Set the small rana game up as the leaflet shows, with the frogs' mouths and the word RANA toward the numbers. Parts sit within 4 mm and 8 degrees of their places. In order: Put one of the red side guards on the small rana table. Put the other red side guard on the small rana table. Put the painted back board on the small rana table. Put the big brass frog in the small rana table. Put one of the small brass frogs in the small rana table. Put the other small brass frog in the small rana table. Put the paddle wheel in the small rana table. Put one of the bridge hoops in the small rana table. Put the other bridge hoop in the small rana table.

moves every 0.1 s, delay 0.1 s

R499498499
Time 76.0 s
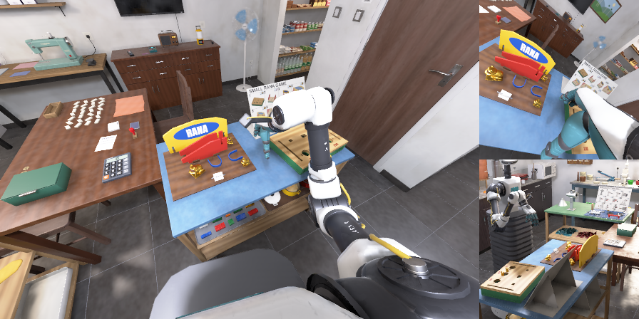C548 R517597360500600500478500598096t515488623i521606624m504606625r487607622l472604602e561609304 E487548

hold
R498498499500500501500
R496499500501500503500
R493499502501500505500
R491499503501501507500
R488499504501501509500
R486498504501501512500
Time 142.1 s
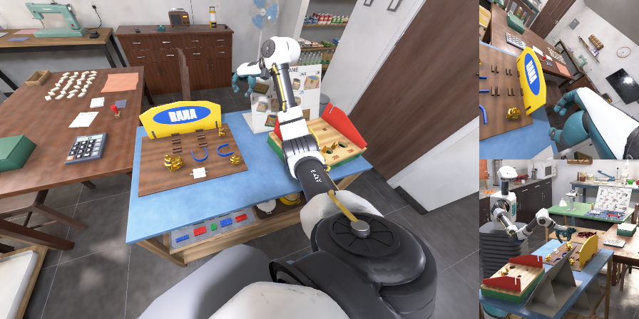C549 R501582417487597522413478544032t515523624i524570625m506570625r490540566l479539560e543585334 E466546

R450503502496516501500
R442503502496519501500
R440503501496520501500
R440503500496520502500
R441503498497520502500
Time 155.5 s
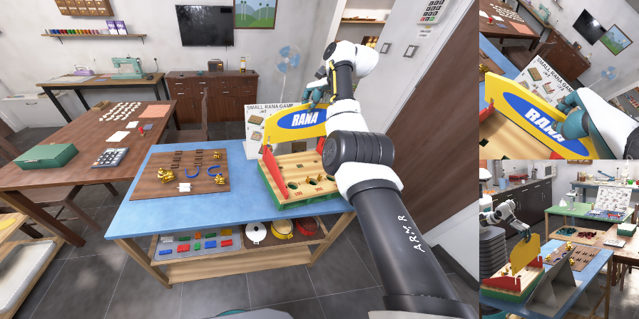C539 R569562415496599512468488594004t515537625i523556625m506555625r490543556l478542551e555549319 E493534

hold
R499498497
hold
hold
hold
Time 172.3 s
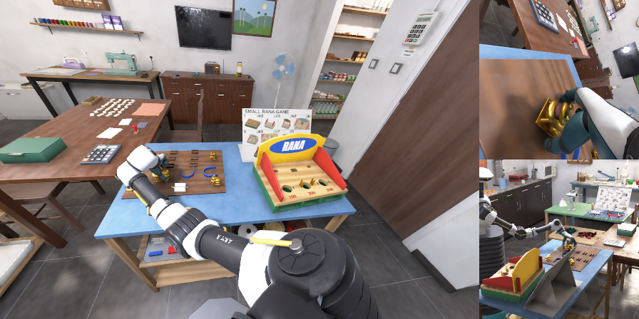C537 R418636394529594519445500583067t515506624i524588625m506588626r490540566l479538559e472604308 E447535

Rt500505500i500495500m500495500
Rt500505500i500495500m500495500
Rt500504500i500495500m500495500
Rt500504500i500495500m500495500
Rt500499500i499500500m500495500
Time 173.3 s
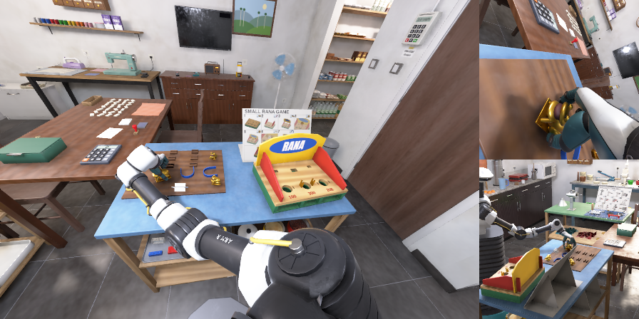C537 R418635393529594519445500583052t516514624i523581625m506580625r490540563l479539557e472604308 E447535

R500486499r500500497l501500497
R500481499t501521496m499488497
R501478499i500490499m499487497r500500497l500500498
R500478499
R500483498
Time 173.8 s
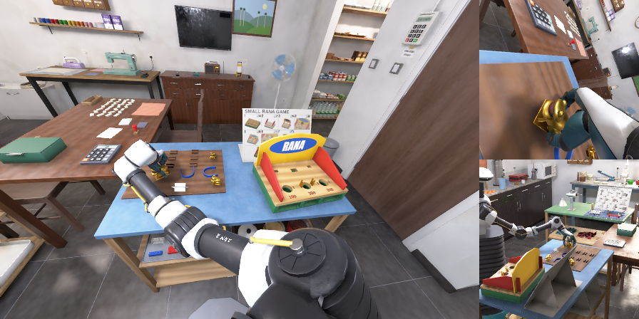C537 R418629393529594519445500583050t516515624i524579625m506580625r491540559l479539554e471602309 E447535

R500489498t500521496r499501498l500501498
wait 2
R500497499r500501498l500501499
hold
R501495499
R503488500499499500500
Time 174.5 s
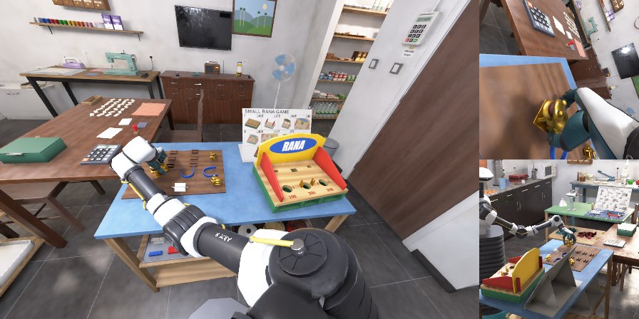C537 R418627393529594519445500583050t516515624i524579625m506580625r490542556l478541551e471602309 E447535

R505479503498497500500
R510465508496493502500
R515455513494489504500
R519450515494485506500
R521450514494484507500
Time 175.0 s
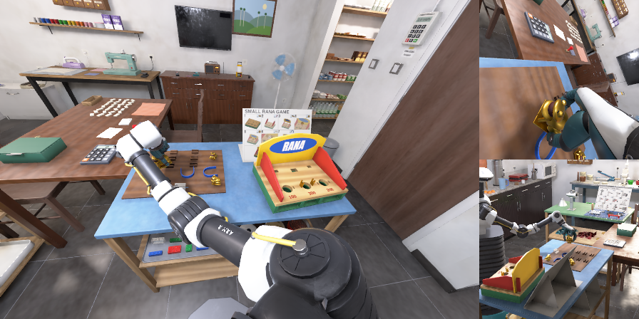C537 R423612398523596516434503575050t515515624i524579626m506580625r490542556l478541551e474597317 E447535

R523454511495483507500
R524455508495483507500
R526457505496482506500
R527458502497482506500
R528460500498481504500
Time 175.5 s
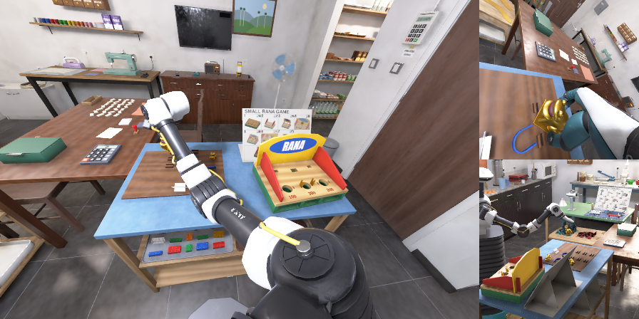C538 R434592402508599514415500553050t515515624i524579626m506580625r490542556l478541551e486591331 E447535

R529462497499481503500
R530463494500481502500
R531465491500482502500
R530468490500483501500
R528473490501485500500
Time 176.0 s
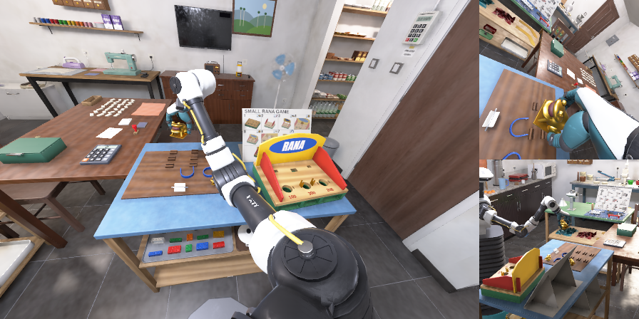C538 R447576400500599515403496524050t515515624i524579626m506580625r490542556l478541551e500584341 E447535

R522479491501488499500
R515485492500492499500
R508491495500495500500
R503495497
hold
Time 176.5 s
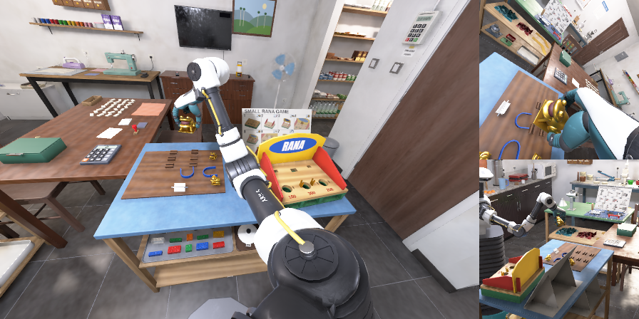C538 R454570398499599517401497511050t515515624i524579626m506580625r490542556l478541551e506581344 E447535

hold
E508501
E532505
E566511
E596516
E612518
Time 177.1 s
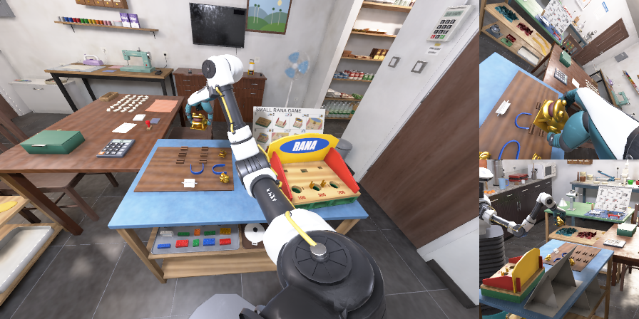C540 R480570403501599517404497526050t515515624i524579626m506580625r490542556l478541551e524580342 E455536

E608517
E584514
E550508
hold
hold
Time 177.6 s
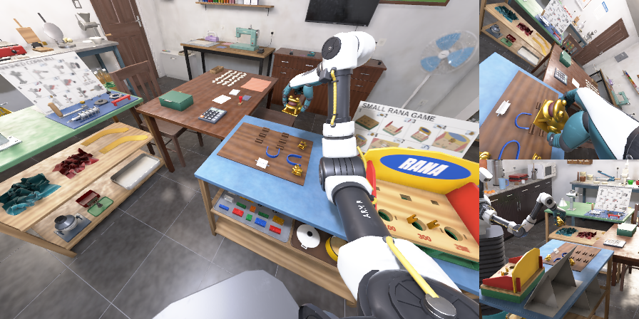C545 R557568394508599514425497566050t515515624i524579626m506580625r490542556l478541551e569579320 E482541

hold
hold
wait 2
B500499498
B502494489
B504486475
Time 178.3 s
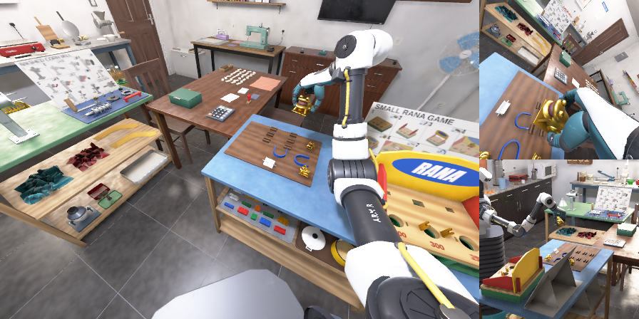C545 R559568393509599514426497567050t515515624i524579626m506580625r490542556l478541551e572579318 E483541

R502498499499500500500 B506477460
B507470448
R502497499 B508464437
B509460429
B510458425
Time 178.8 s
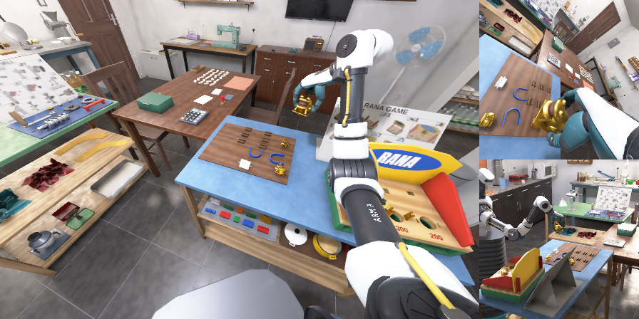C545 R560568393509599513426498567050t515515624i524579626m506580625r490542556l478541551e575578318 E483541

B510457424
B509460429
B508464435
B507469444
B506475456
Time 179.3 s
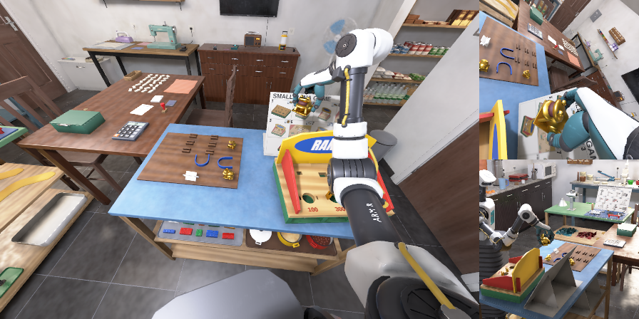C545 R559568392509599513426498567050t515515624i524579626m506580625r490542556l478541551e572578318 E483541

B504483471
B502492486
hold
hold
hold
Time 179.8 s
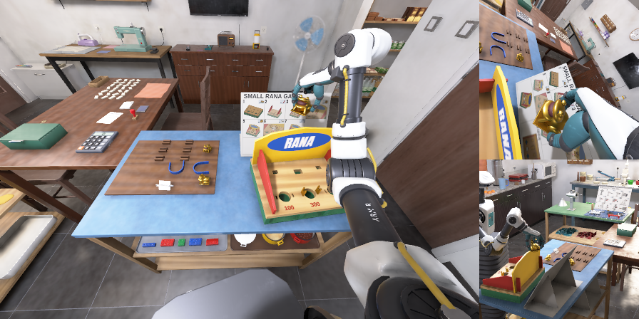C545 R558568393509599513426498567050t515515624i524579626m506580625r490542556l478541551e569578319 E483541

hold
hold
hold
hold
hold
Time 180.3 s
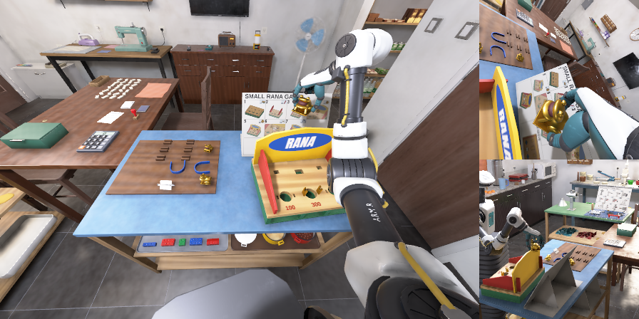C545 R559568393509599513426498567050t515515624i524579626m506580625r490542556l478541551e569578319 E483541

R501502501500497499500
R505506503501493499500
R511502501503487499500
R515493495505483499500
R518485483504481498500
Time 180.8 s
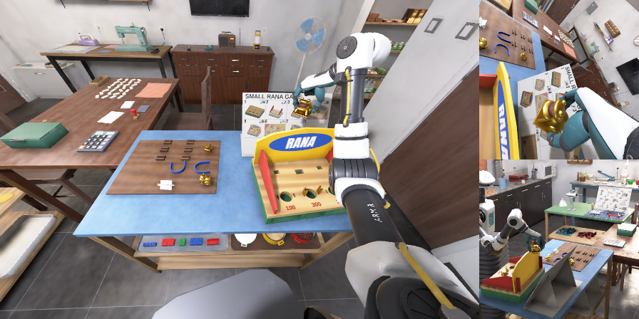C545 R562570394509598516419497558050t515515624i524579626m506580625r490542556l478541551e574577317 E483541

R519483472503480498500
R520483463502480500500
R520487458500480501500
R515497451497480500500
R506511448493481498500
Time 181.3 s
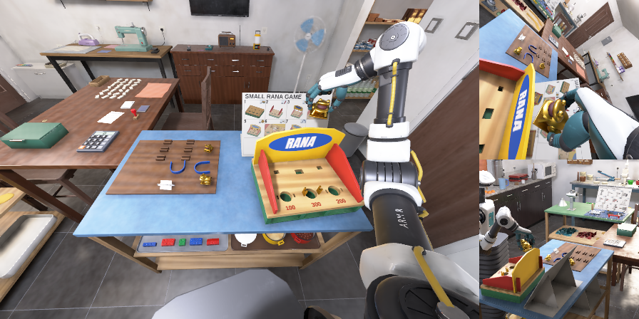C545 R571564380503597523404497528050t515515624i524579626m506580625r490542556l478541551e592572307 E483541

R496525452490483497500
R489535460489483497500
R485545472490484499500
R484551483493485501500
R486555493496488503500
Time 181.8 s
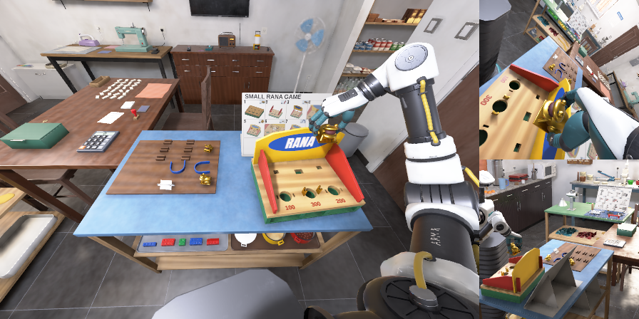C545 R568580362503599510400503500050t515515624i524579626m506580625r490542556l478541551e604574294 E483541

R487555500499490504500
R490553504500493504500
R491547506501494504500
R493537504502496503500
R495528502
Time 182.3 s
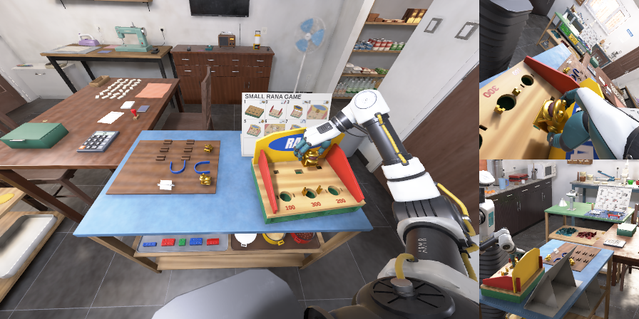C545 R563607363495600509401496486050t515515624i524579626m506580625r490542556l478541551e600585291 E483541

R498518500
R499510499
R499504499
hold
R499498499
